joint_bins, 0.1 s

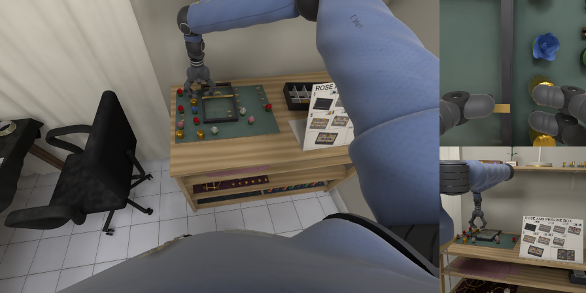R joints 97 11 -115 75 -69 13 68, 879 14 75, -1 0 -100, 4 100 0, 36, tips 0 -30 159, 15 29 160, -15 28 160. Torso joints 705. Base. Head -6 57. Camera 128 -10 717, 54 -6 -84, -10 -99 0

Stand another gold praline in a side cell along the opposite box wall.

127 124 129 124 127 128 128 60 128 128 128 128 128 128 128 128 128 128 128 128 128 128 128
